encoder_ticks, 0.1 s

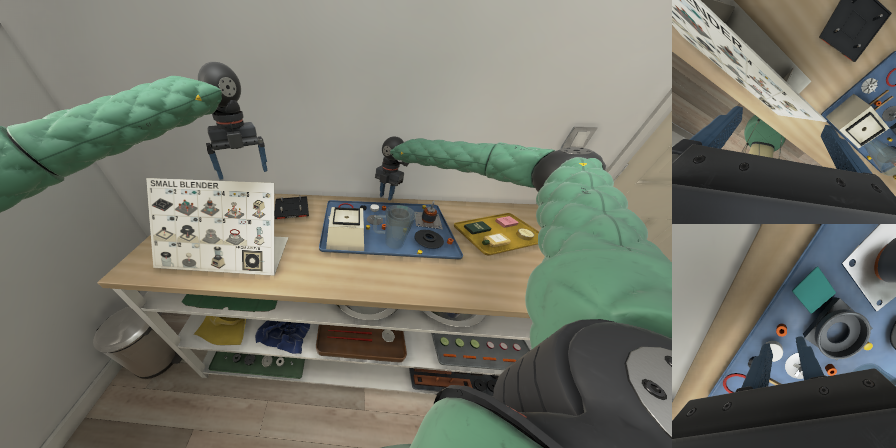R joints 92 65 -101 82 -88 82 -93, 828 -610 82, -1 0 -100, -94 -34 1, 34. L joints 95 20 -79 90 -86 103 -109, 799 -56 320, 0 0 -100, 0 -100 0, 110. Torso joints 703. Base. Camera 144 -42 595, 71 -33 -62, -42 -91 0
3095,2782,902,2978,1048,2976,990,34,3126,2277,1152,3070,1070,3216,803,110,703,0,0,2048

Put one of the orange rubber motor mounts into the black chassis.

3074,2779,902,2973,1040,2950,997,34,3126,2278,1153,3072,1070,3216,804,110,703,0,0,2048
